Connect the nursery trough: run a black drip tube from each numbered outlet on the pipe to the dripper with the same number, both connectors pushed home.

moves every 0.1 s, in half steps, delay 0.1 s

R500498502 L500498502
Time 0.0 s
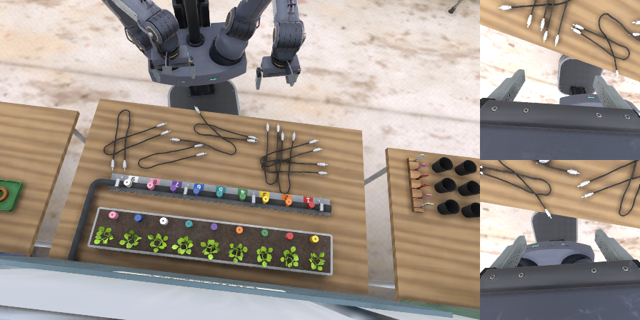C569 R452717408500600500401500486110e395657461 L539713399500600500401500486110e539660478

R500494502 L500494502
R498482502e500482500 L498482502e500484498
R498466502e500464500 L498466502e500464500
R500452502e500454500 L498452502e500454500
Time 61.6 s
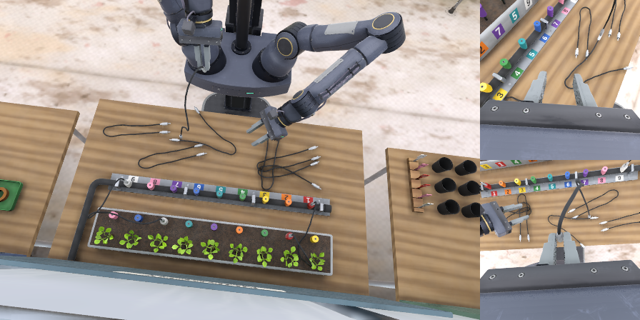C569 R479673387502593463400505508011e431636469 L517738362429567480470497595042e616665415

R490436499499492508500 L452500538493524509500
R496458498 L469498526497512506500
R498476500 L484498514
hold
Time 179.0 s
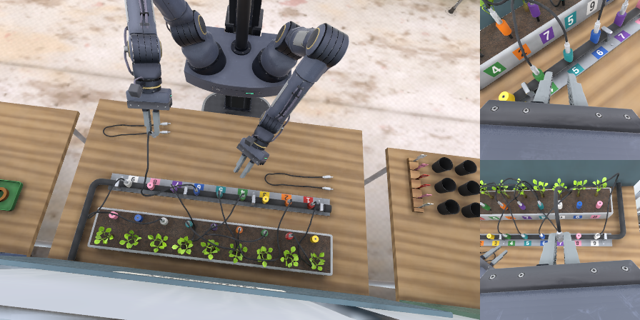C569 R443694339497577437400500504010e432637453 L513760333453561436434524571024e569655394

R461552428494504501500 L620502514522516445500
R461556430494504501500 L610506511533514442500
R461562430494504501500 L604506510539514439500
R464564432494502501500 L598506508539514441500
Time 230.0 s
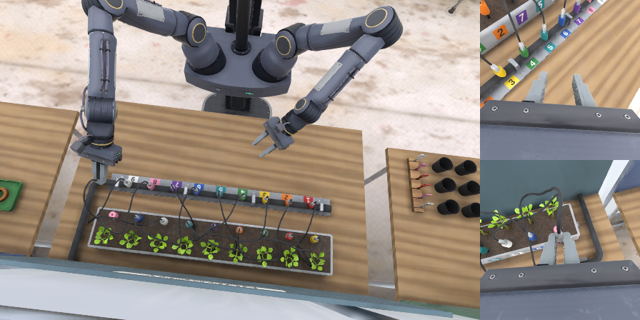C569 R400721311479573435405500531010e409658427 L529743351436570470450492586043e610659415

R494566452496510502500 L631480521498510498500
R493570457494510501500 L631482519496508498500
R495572460494508501500 L629484519494508499500
R496570466496506500500 L623484520494506499500
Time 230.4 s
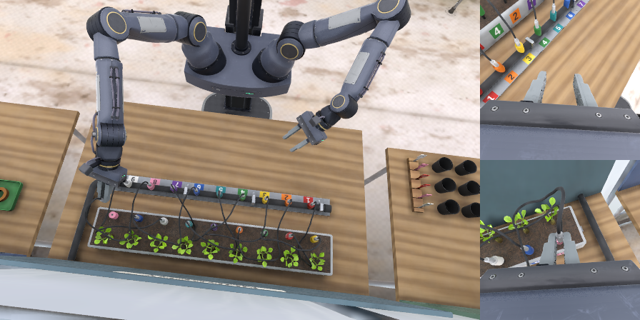C569 R399736301473571435407500538010e411667415 L556738356435571472456495590043e623662434

R497562474498504500500 L607486516494506499500
R496548484 L584490512496504498500
R499534492 L559494507498502498500
R500520498 L533494506
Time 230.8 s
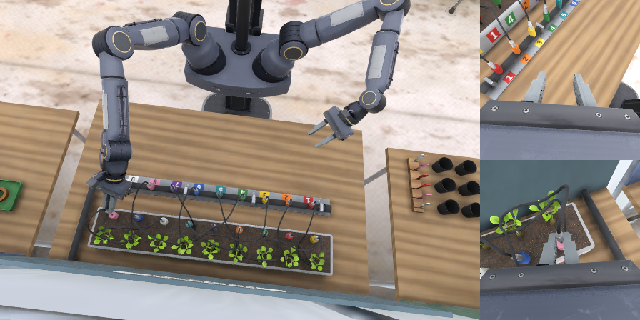C569 R399748295472570435408500540010e413675406 L577736359435570472460499592043e627665446

hold
L502498502500500500500
L500500500
hold
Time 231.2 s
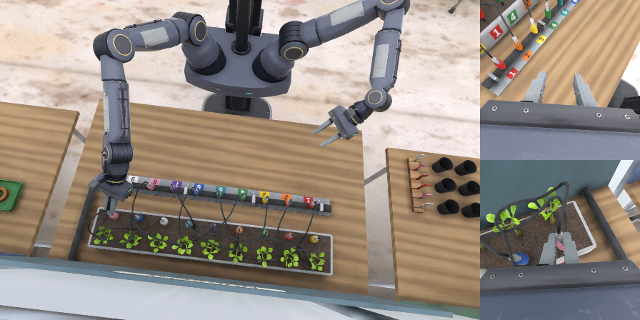C569 R399750295472570435408500540010e413677405 L580736359435571472460500592043e628665448

hold
hold
R496498502 L496500502
hold
hold
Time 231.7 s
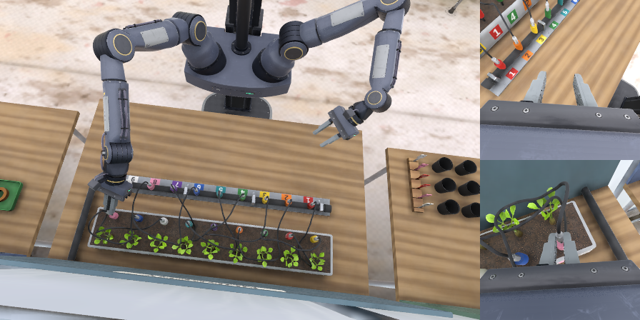C569 R398750295472570435408500540010e413677405 L580736359435571472460500592043e628665447

hold
R500508502
R500516500
R500520500
R500516502
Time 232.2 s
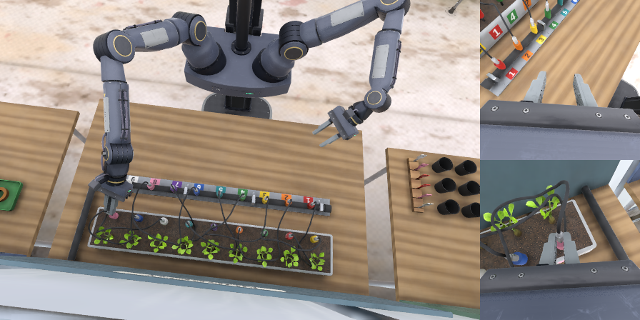C569 R398752295472570435408500540010e413678404 L580736359435571472460500592043e628665447

R500516504e495512495
R503518506502500500500
R501518506
hold
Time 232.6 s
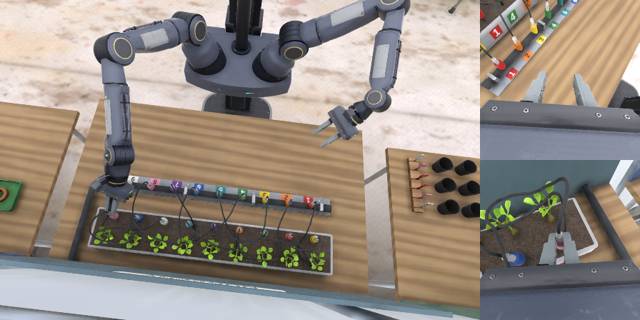C569 R398754295471570434408500540010e413679404 L580736359435571472460500592043e628665447

hold
hold
R503524508506502497500
R503536510
R503550512507500495500
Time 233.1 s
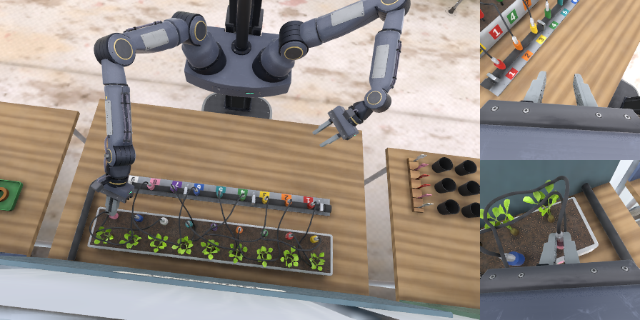C569 R398755295471570434409500540010e413679403 L580736359435571472460500592043e628665447

R504560514511500495500 L498498500
R504558514
R504550514
R503532510510500497500
